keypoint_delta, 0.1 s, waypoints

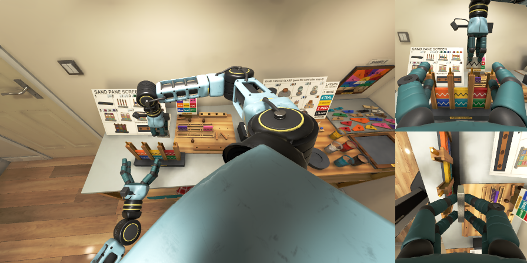R -168 513 353, 0 100 1, 1 -1 100, 7, tips 18 -12 130, 19 11 130, -19 11 130, -19 -11 131. L -223 511 197, 1 -9 100, 100 0 -1, 110, tips 19 63 131, 19 -63 131, -19 -63 131, -19 63 131. Base. Head -49 55. Camera 760, 0 82 57, 100 0 0

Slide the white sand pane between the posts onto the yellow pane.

R456468463501501508500501494t500508497i500486493m500484493r500515493 L500499500496501499505502500i500500500m500500499r500500500 B500499501 E502497
